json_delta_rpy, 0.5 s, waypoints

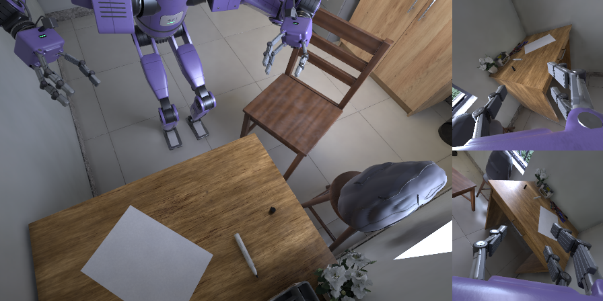R 375 -362 238, 77 37 -53, 58 -74 33, 87. L 508 224 206, 61 -69 -38, -79 -58 -22, 92. Camera 968 -247 776, -41 26 -88, 45 89 6

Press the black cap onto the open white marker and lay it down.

{"right": {"position": {"x": -31.4, "y": -17.9, "z": -60.0}, "rotation": {"roll": -4.4, "pitch": -1.6, "yaw": 2.3}, "grip": 0.51}, "left": {"position": {"x": 53.7, "y": -26.9, "z": -20.0}, "rotation": {"roll": -2.3, "pitch": 5.0, "yaw": 5.5}, "grip": 0.57}}
